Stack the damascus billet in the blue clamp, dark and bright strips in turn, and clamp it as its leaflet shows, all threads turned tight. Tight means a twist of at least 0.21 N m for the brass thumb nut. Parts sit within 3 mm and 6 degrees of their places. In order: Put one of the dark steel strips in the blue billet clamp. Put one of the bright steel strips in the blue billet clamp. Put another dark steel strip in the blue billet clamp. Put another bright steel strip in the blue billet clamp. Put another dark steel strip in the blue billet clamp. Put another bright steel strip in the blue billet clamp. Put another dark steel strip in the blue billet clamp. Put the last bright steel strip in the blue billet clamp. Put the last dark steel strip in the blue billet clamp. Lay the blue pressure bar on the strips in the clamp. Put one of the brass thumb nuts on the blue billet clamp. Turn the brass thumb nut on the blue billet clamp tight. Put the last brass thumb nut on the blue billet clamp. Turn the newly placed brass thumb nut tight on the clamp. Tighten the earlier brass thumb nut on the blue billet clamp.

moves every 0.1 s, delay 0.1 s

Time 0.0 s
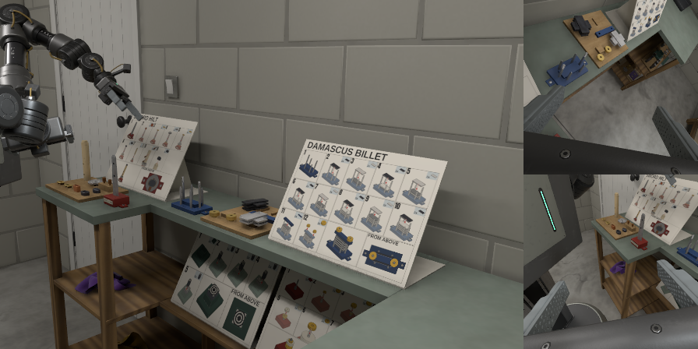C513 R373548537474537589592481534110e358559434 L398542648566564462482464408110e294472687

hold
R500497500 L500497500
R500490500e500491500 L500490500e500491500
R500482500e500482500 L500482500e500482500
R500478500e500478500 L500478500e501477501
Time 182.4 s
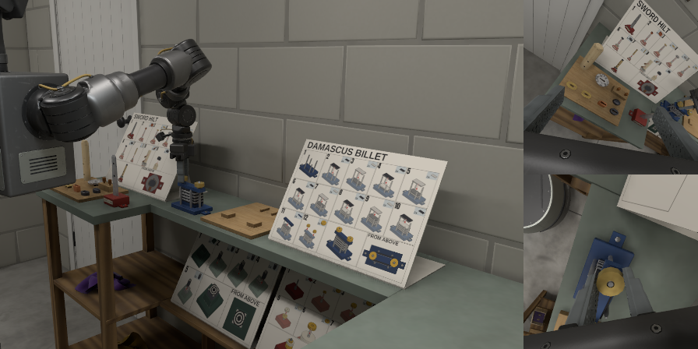C513 R435598655500600500529500596030e449501601 L292533684560564548579464449110e218462602

R501500499500557500500
R501500499500557500500
R501500499500553500500
R501500499500535500500
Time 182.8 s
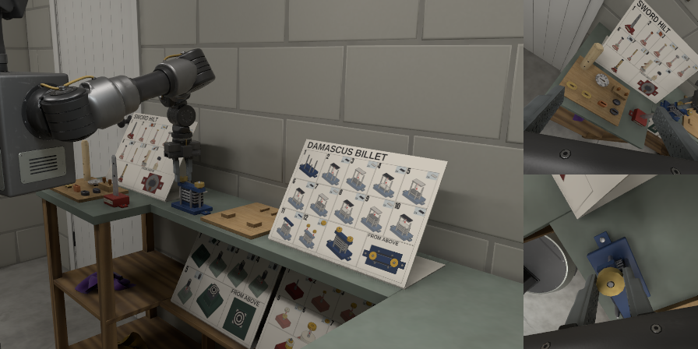C513 R435598655500600500594500535030e453508600 L292533684560564548579464449110e218462602

R501500499500513500500
hold
hold
R501500499500498500511
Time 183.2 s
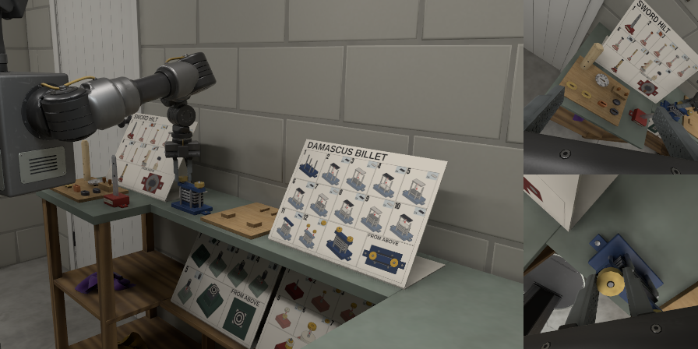C513 R435598655500600500597500524030e453509600 L292533684560564548579464449110e219462602

R501500499500493500500
R501500499500475500500e497491500
R500500500500457500500 L499500499
R498499501500447501500
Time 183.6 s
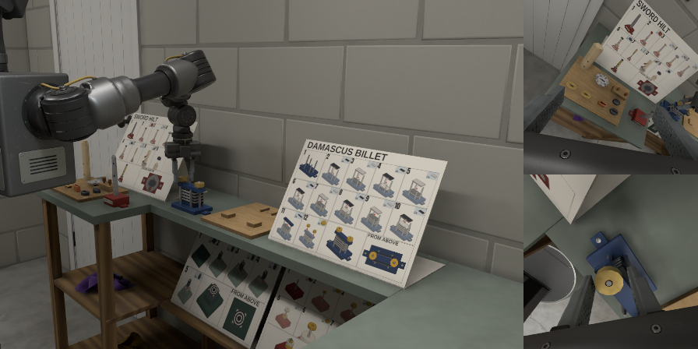C513 R436598655500600500589500546041e453508600 L293533684560564548579464449110e218462602

R498499500500446501500 L499500500
R500500500500447500500
R501500500500447500500
R500500500500446500500
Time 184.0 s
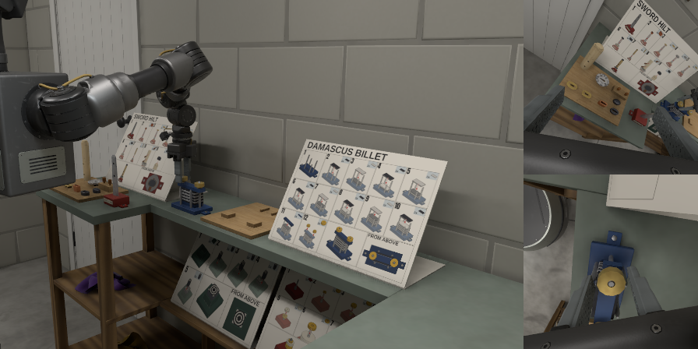C513 R435598655500600500531500595041e450503600 L292533684560564548579464449110e218462602

R500499500500449500500
R500500499500469500500
R500500499500488500500
R500500500
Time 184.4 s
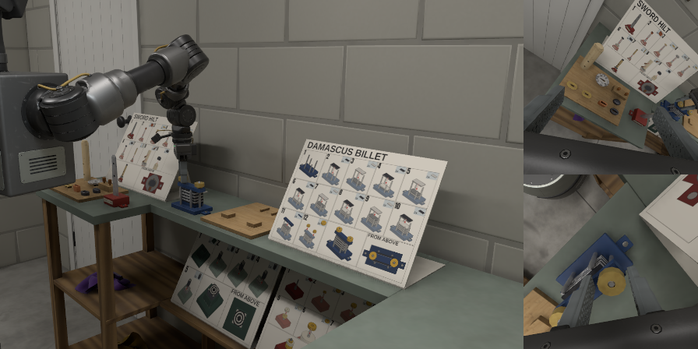C513 R435598655500600500473500596041e447499601 L292533684560564548579464449110e218462602

hold
R501500500500501500460
R500500499500503500500 L501500500
R500500499500508500500
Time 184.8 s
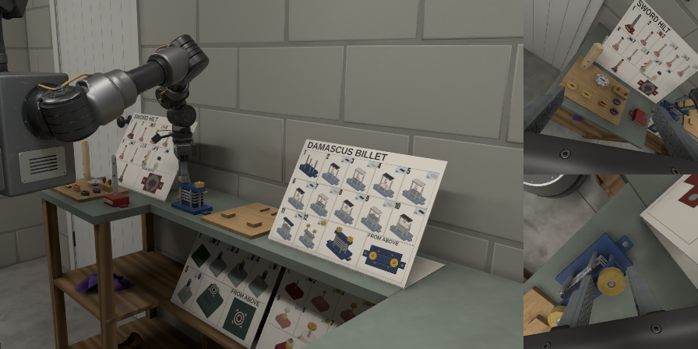C513 R435598655500600500474500597032e447499601 L292533684560564548579464449110e218462602

R500500499500524500500
R500500500500542500500
R500500500500552500500
R500500500500555500500
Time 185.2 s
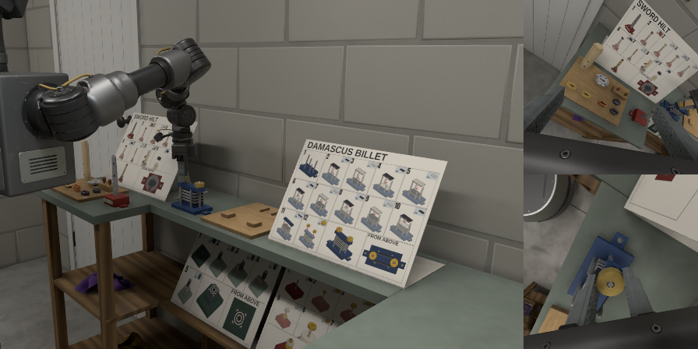C513 R435598655500600500516500599030e449501601 L293533684560564548579464449110e218462602

R501500501500553500500
R501500501500554500500
R501500501500554500500e503508500 L499500500
R501500501500551500500
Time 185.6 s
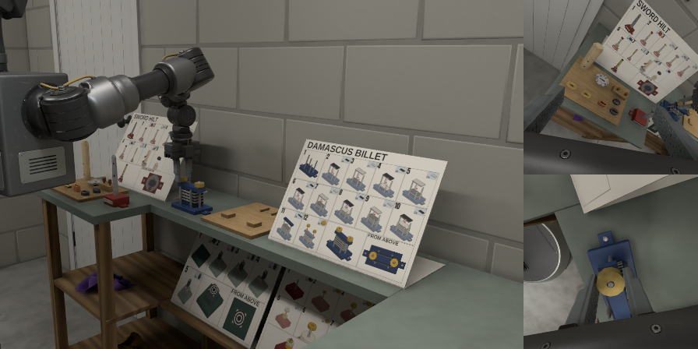C513 R435598655500600500581500559030e451506600 L292533684560564548579464449110e218462602

R501500501500533500500
hold
hold
hold
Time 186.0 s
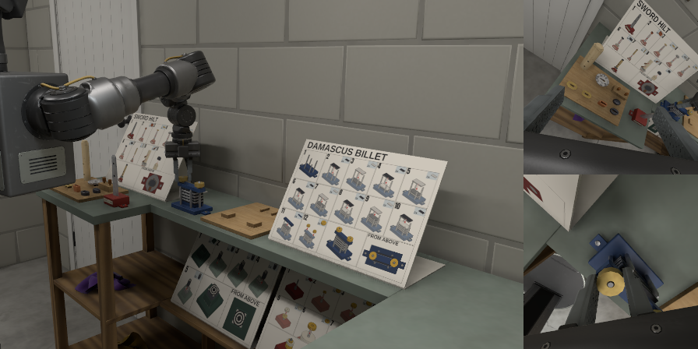C513 R435598655500600499597500524030e452508600 L292533684560564548579464449110e218462602

R501500501500498500511
R501500501500493500500
R501500500500475500500
R500500499500457500500
R500499499500449500500
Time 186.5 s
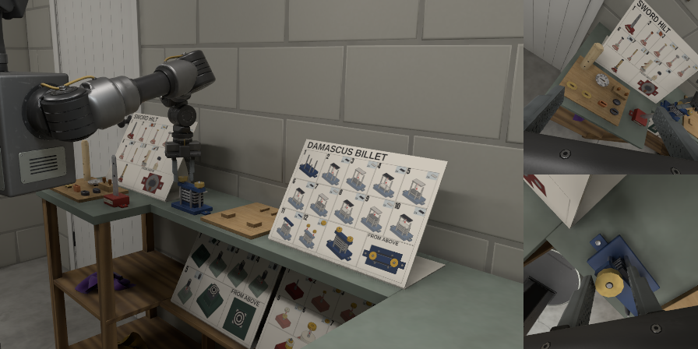C513 R436598655500600499589500546041e452506600 L292533684560564548579464449110e218462602

R499499499500448500500
R500500499500448500500
R500500500500447501500
R500500500500447501500
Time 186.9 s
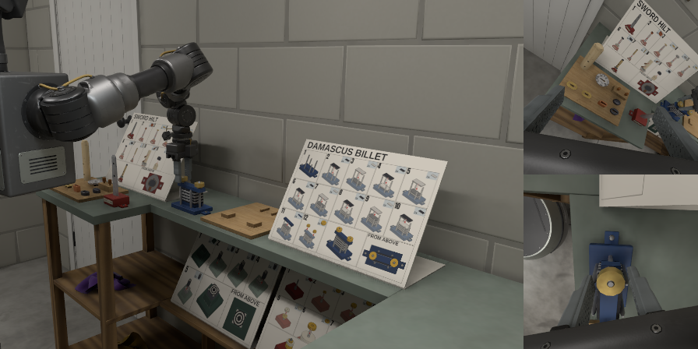C513 R435598655500600500532500595041e449502601 L292533684560564548579464449110e218462602

R501500499500451500500
R501500499500469500500
hold
hold
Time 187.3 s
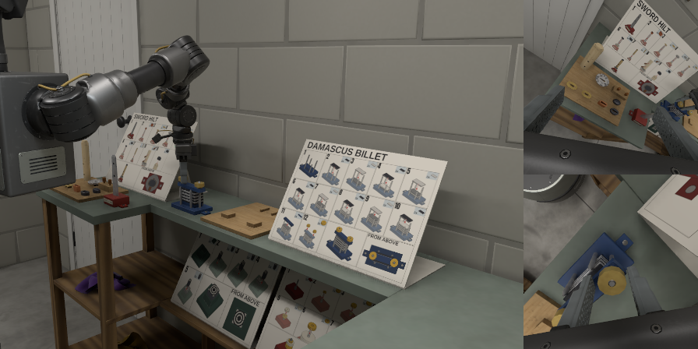C513 R435598655500600500476500597041e448499601 L292533684560564548579464449110e218462602

R500500500500500500500
hold
R499500500500500500460
R499500501500502500500
R500500501500507500500
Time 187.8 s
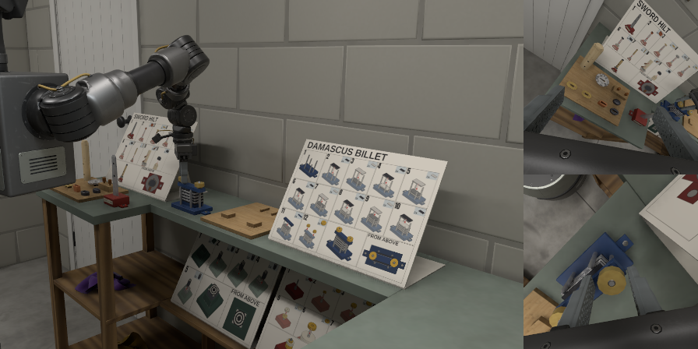C513 R435598655500600500476500597035e447499601 L292533684560564548579464449110e218462602

R500500499500524500500
R501500499500542500500
R501500499500551500500
R500500499500553500500
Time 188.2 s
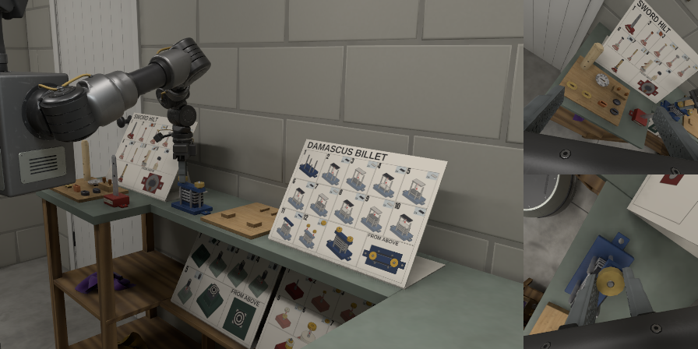C513 R435598655500600500518500598030e450503600 L292533684560564548579464449110e218462602

R500500499500553500500
R500500499500553500500
R500500499500553500500
R500500499500549500500
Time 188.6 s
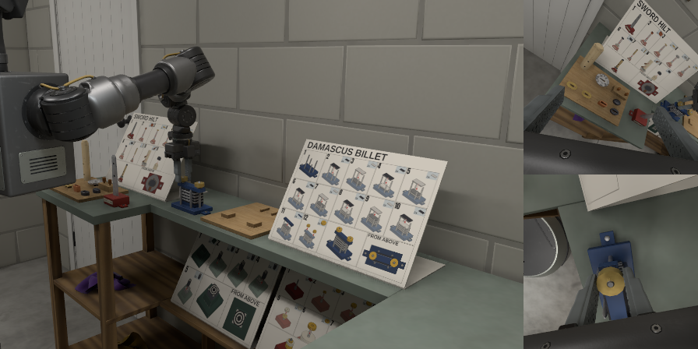C513 R435598655500600500582500558030e453508600 L292533684560564548579464449110e218462602

R500500499500531500500
hold
R500500499500502500500
hold
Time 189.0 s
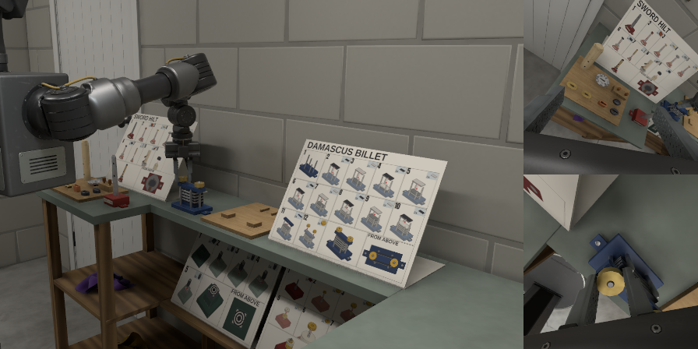C513 R435598655500600500597500524030e453510600 L292533685560564548579464449110e218462602

L501499499
R500500499500499500511
R500500500500497500500e498495500
R500500500500492500500
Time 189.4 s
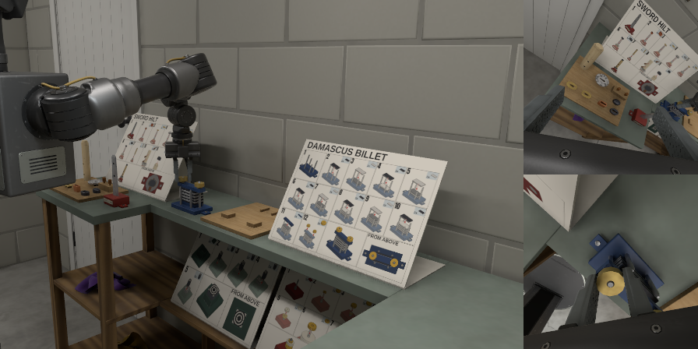C513 R435598655500600500597500523033e453510600 L292533684560564548579464449110e218462602

R500499501500475500500 L499500500
R499500501500458500500
R500500500500449500500
R499500500500446500500
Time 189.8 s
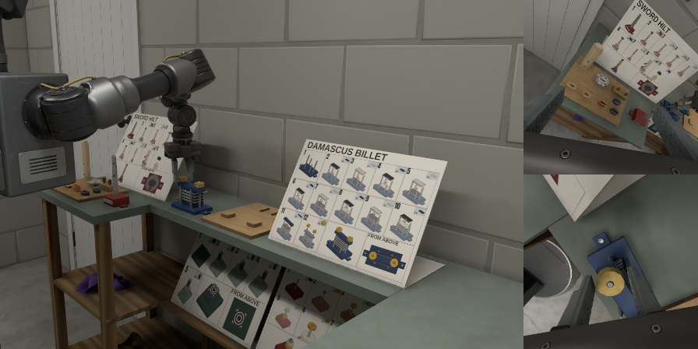C513 R435598655500600500584500554041e452507600 L292533684560564548579464449110e218462602

R500500500500447500500
R500499500500447500500
R500499500500448500500
R500499500500451500500
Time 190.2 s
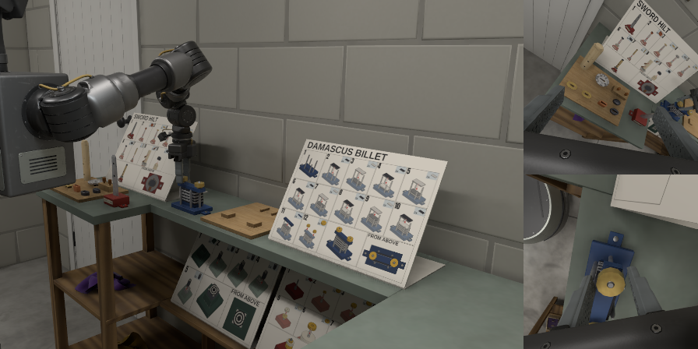C513 R435598655500600500522500598041e449502601 L292533684560564548579464449110e218462602

R500500499500468500500
hold
R500500500500498501500
hold
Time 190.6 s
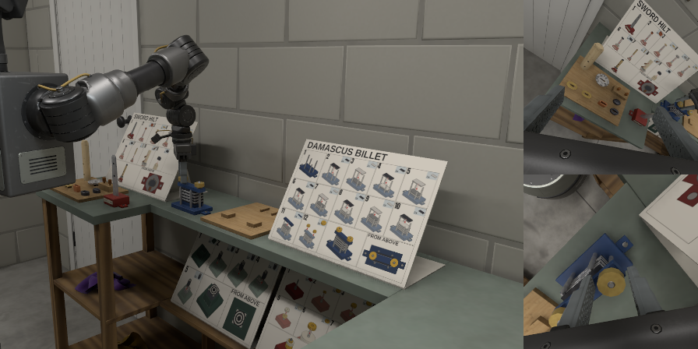C513 R435598655500600500475500597041e447499601 L292533684560564548579464449110e218462602

L501500500
R500500499500501500460
R500500499500502500500
R500500500500507500500
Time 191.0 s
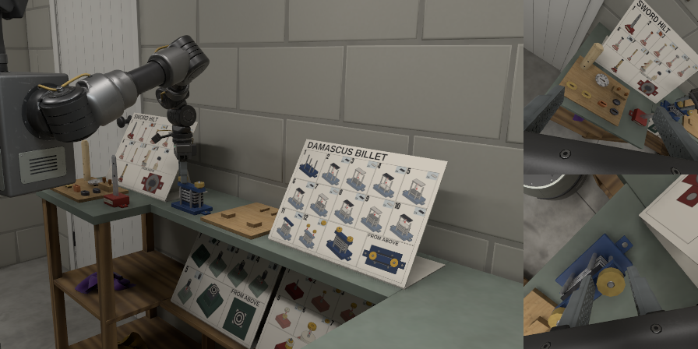C513 R435598655500600500475500597041e448499601 L292533684560564548579464449110e218462602

R501500500500524500500
R501500500500542500500
R501500500500552499500
R501500500500554500500
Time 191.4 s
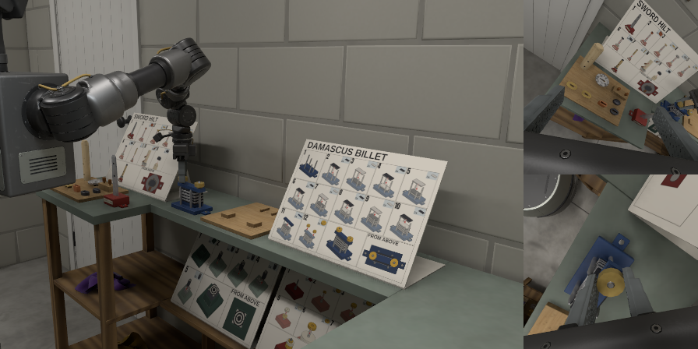C513 R435598655500600500507500600031e449501600 L292533685560564548579464449110e218462602

R501500500500553500500
R501500500500553500500
R501500500500553500500
R501500500500550500500e503508500
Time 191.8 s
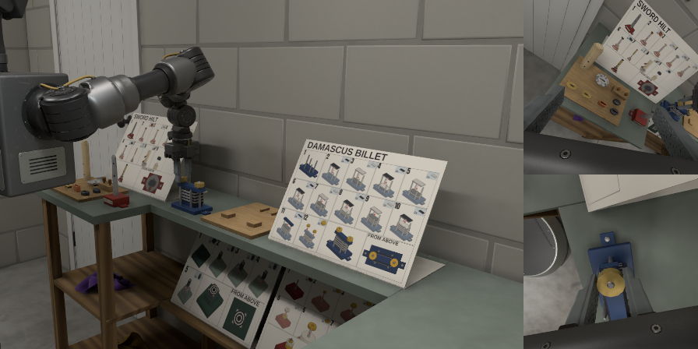C513 R435598656500600500581500558030e452508600 L292533684560564548579464449110e218462602

R501500500500532500500
hold
hold
R501500499500500500500
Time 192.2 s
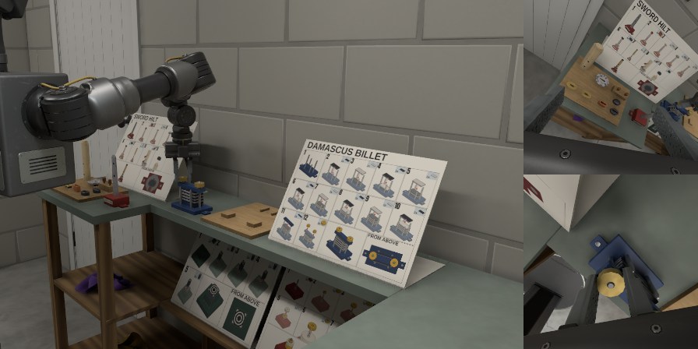C513 R435598656500600500597500524030e453509600 L292533684560564548579464449110e218462602

hold
R500500500
R500500500500499500511 L500499499
R501500499500498500500
R501500499500493500500
R500500500500475500500 L500500500
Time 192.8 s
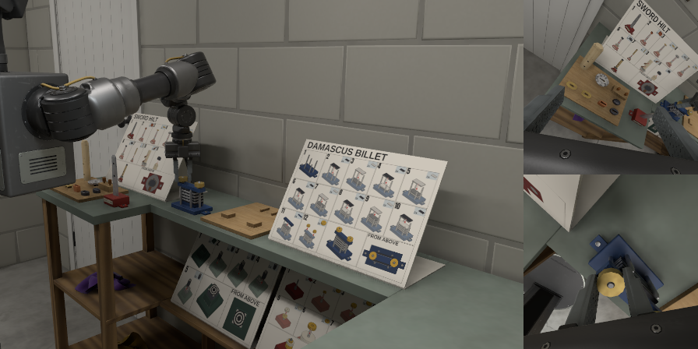C513 R435598655500600500597500524034e453509600 L292533684560564548579464449110e218462602

R499500500500457500500
R499500499500448500500
R499499500500446500500
R500500500500447500500
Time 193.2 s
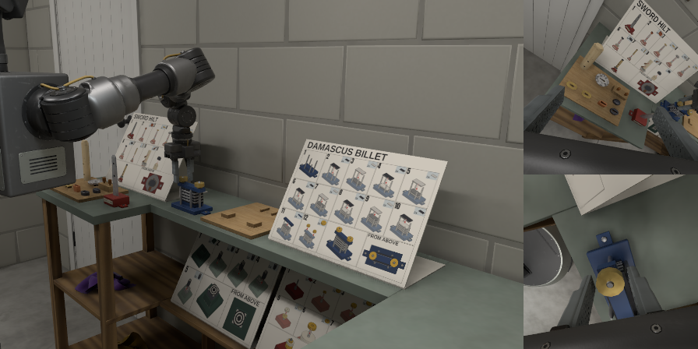C513 R435598655500600500572500570041e452506600 L292533684560564548579464449110e218462602

R500500500500447500500
R500500499500447500500
R500499500500450500500
R500499500500468500500
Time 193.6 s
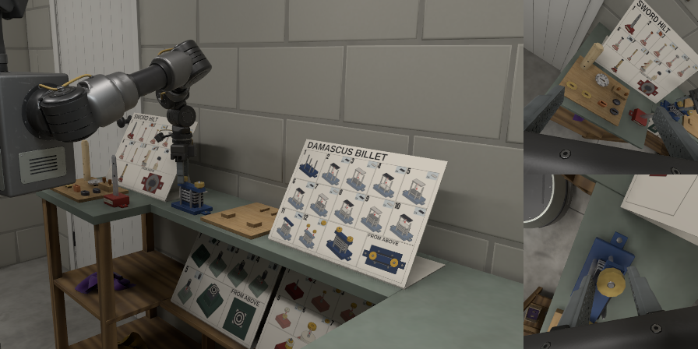C513 R435599655500600500503500600041e449501601 L292533684560564548579464449110e218462602

R500500500500488500500
L500500500
hold
R500500500500500500460
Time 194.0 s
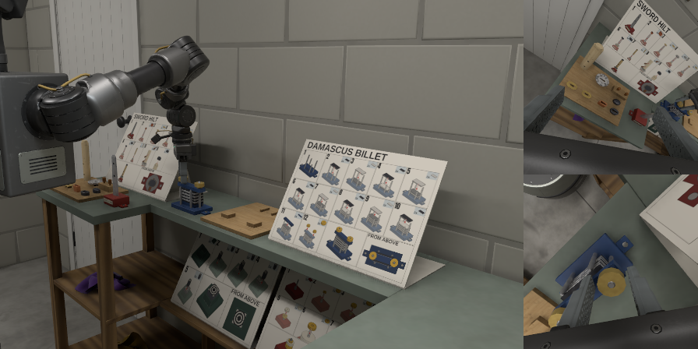C513 R435598655500600500474500597041e448499601 L292533684560564548579464449110e218462602

R501499500500502500500
R501499500500507500500
R500500500500525500500 L501500500
R500501499500542500500
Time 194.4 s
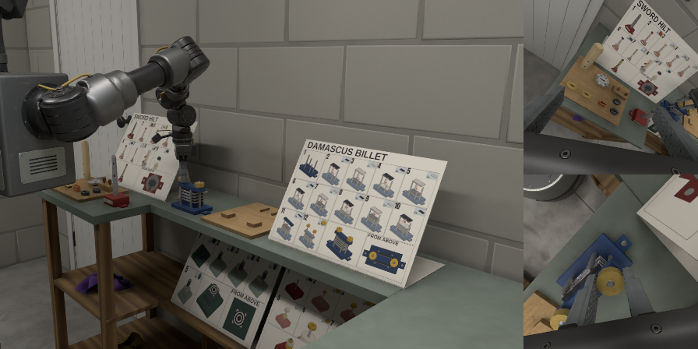C513 R435598655500600500482500598031e448500601 L292533684560564548579464449110e218462602

R500501500500551500500
R500501500500553500500e505510500
R500501500500554500500
R500501501500553500500
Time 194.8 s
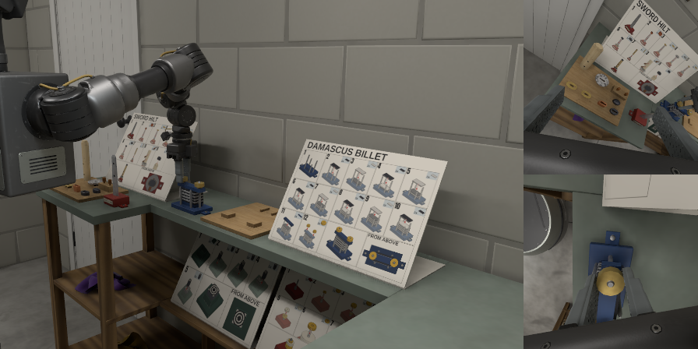C513 R435598655500600500553500585030e450504601 L292533684560564548579464449110e218462602

R500501501500554500500 L500500500
R500501501501550500500
R500501501501531500500
R501500501500512500500 L499500500
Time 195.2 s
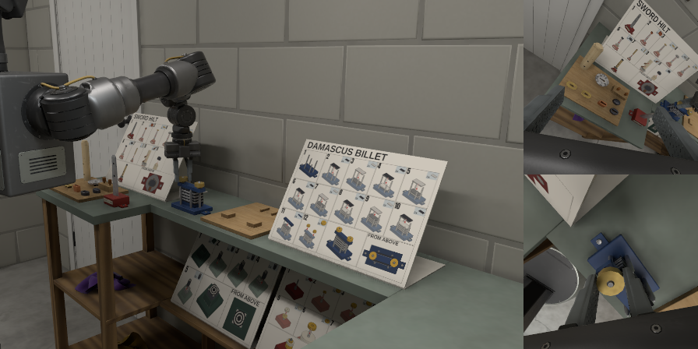C513 R435598655500600500596500528030e452509600 L292533684560564548579464449110e218462602

hold
hold
R501500501501498500511
R501500501501492500500
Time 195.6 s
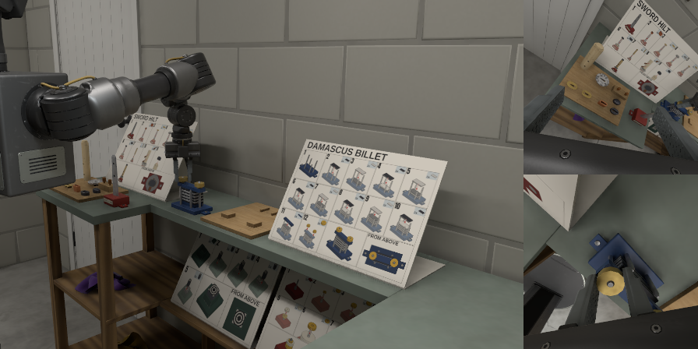C513 R435598655500600499597500524030e453509600 L292533684560564548579464449110e218462602

R500500500500475500500
R500500500500458500500
R500499499500448500500 L500500500
R500500499500447500500 L501500500
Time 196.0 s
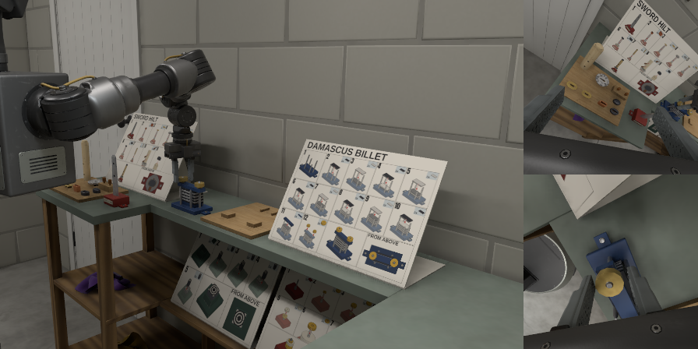C513 R435599656500600500579500562041e452508600 L292533684560564548579464449110e218462602

R500500499500447500500e492485501
R500500499500447500500
R500499500500446500500
R500499500500450500500
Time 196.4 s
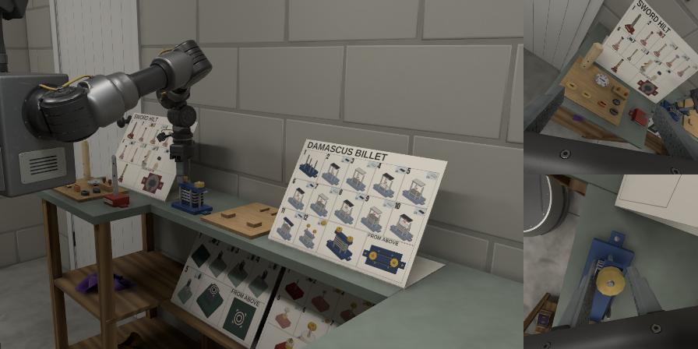C513 R435598655500600500513500599041e449502600 L293533684560564548579464449110e218462602

R500500500500468500500
hold
hold
R501500499500500500500
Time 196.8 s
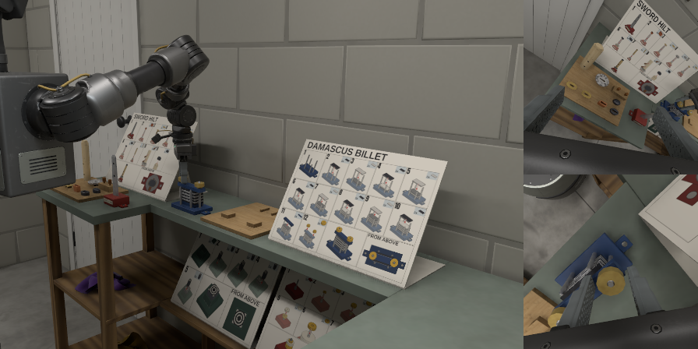C513 R435598655500600500475500597041e448499601 L292533684560564548579464449110e218462602

R500500500
L499500499
hold
R500500500500501500460
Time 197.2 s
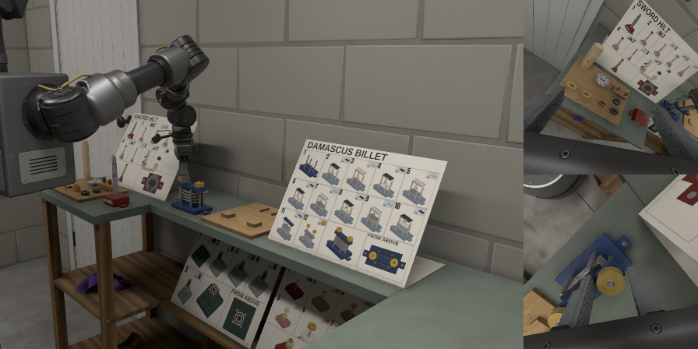C513 R435598655500600500475500597041e447499601 L292533684560564548579464449110e218463602

R500500500500502500500 L500499500
R500500500500507500500
R500500499500524500500
R500500499500542500500
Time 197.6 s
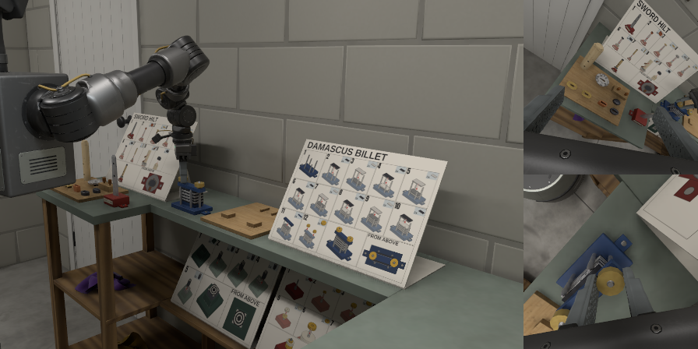C513 R435598655500600500483500599031e448499601 L292533684560564548579464449110e218463602

R500500499500551500500
R500500499500554500500 L501500500
R500500499500553500500
R500500499500553500500
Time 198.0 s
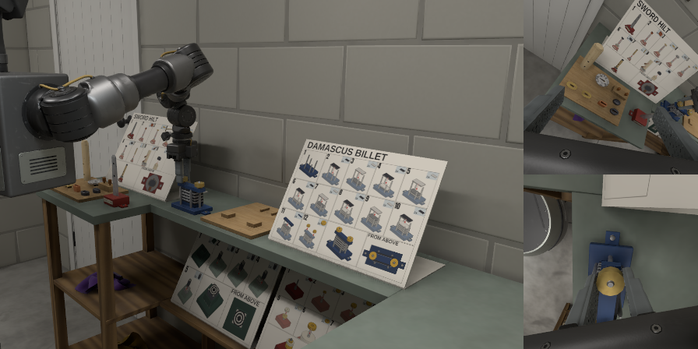C513 R435598655500600500554500584030e450504600 L292533684560564548579464449110e218463602

R500500499500553500500
R500500499500550500500
R500500499500532500500
R500500499500512500500
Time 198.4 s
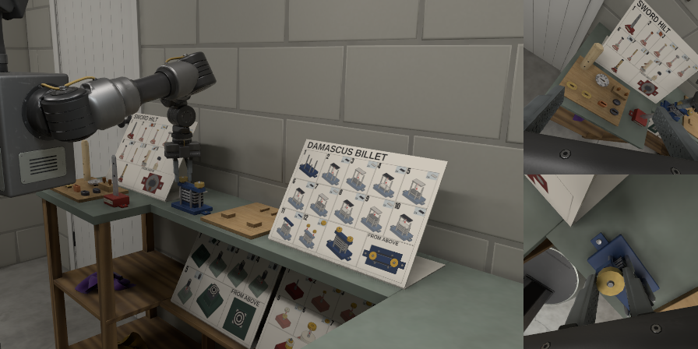C513 R435598655500600500596500528030e453509600 L292533685560564548579464449110e218462602

hold
hold
R500500499500498500511
R500500500500493500500
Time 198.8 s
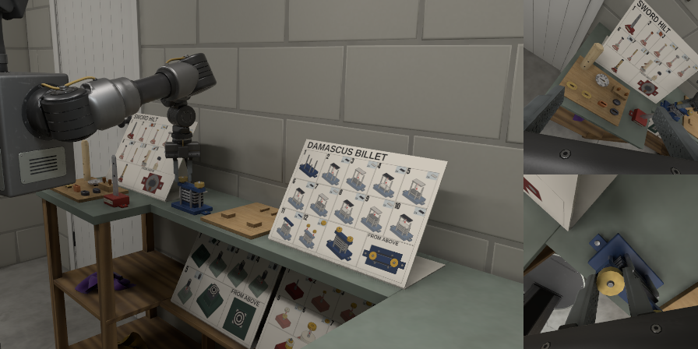C513 R435598655500600500597500524030e453510600 L292533685560564548579464449110e218462602

R500500500500475500500
R500499500500457500500
R500499500500448500500e494486501 L499500499
R500500500500446501500
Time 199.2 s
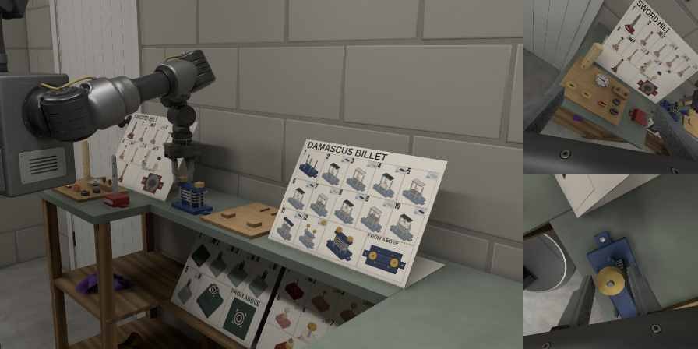C513 R435598655500600500578500562041e452508600 L292533684560564548579464449110e218462602

R500500500500446501500
R500500500500446500500
R500500500500447500500
R500500500500451500500
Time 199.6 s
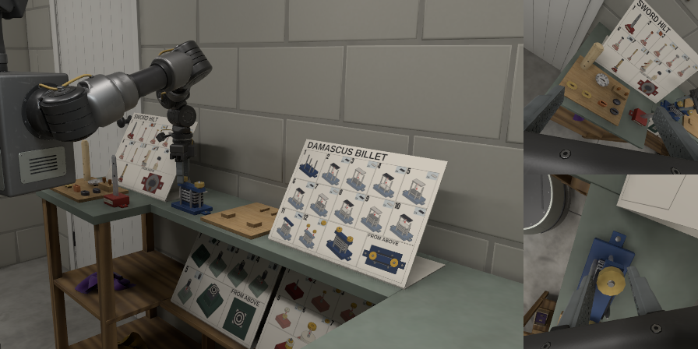C513 R435599655500600500511500599041e450502601 L292533684560564548579464449110e218462602

R499499500500468500500
R500499500500487500500
hold
hold
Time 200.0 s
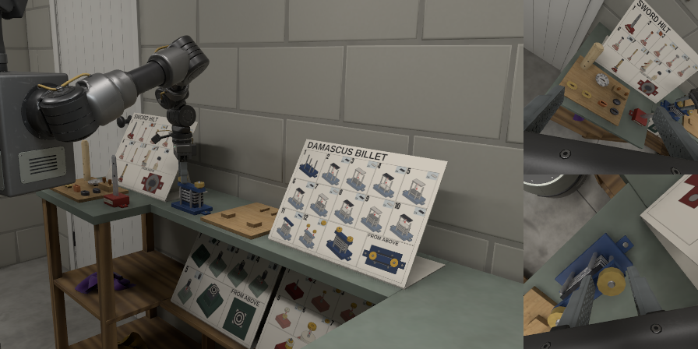C513 R435598655500600500472500596041e447499601 L292533684560564548579464449110e218462602

R500500500500503500460
R499500500500508500500
R500500500500525500500
R501500500500543500500
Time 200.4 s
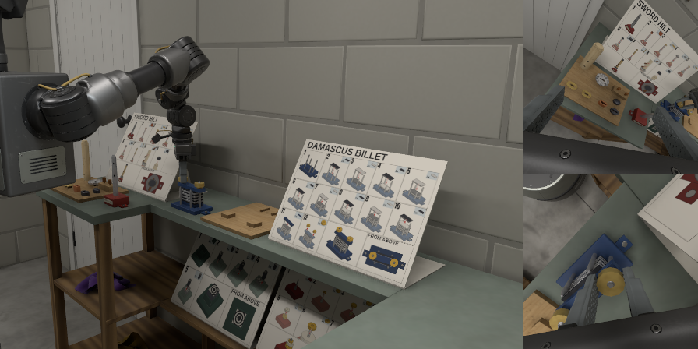C513 R435598655500600500488500599031e448500601 L292533684560564548579464449110e218462602

R501500500500552500500 L501499500
R501500500500554500500
R501500500500553500500
R501500500500554500500
